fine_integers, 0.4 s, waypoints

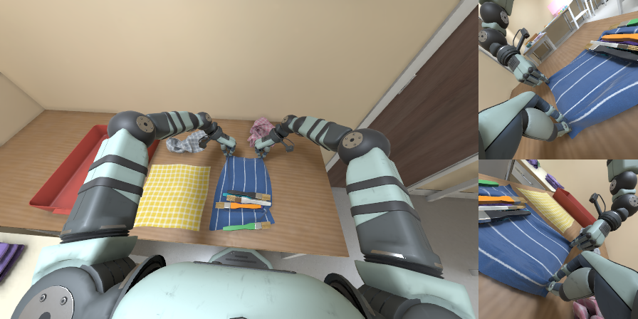R 566 -54 40, -14 0 -99, -2 100 0, 0, tips 13 32 105, 15 42 105, 5 38 52, -8 36 47. L 565 93 37, -15 -1 -99, -10 100 1, 0, tips 14 -30 105, 15 -42 105, 5 -38 53, -9 -37 47. Base. Head 5 55. Camera 128 7 640, 57 5 -82, 9 -100 0
56578,-5366,3996,266,-29972,18,0,1279,3186,10461,1475,4167,10514,506,3805,5250,-843,3630,4652,56521,9287,3746,1497,-29883,-28,0,1375,-3032,10524,1458,-4181,10517,502,-3774,5282,-856,-3690,4689,0,0,0,878,9606

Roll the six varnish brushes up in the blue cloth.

57375,-5296,3196,261,-29748,-88,27,1477,4868,9809,1724,2428,9694,508,3769,5280,-839,3564,4696,57318,9357,2946,1489,-29658,-20,22,1470,-5028,9727,1730,-2437,9700,504,-3773,5292,-852,-3593,4692,-14,-4,1,873,9606
